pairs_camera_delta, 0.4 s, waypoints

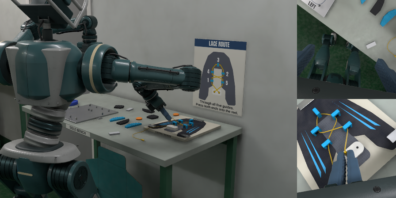R 90 84 1662, 59 73 34, 28 21 -94, 5. L -268 -142 1680, 0 97 23, 94 8 -34, 110. Base. Camera 544, 0 -97 -23

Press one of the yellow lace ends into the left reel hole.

R: position x=+1 y=+9 z=+3 rotation rx=-0.2 ry=-0.1 rz=+0.1 grip=-5 | L: position x=+0 y=+0 z=+0 | base forward=+0 left=+0 turn_left=+0.0
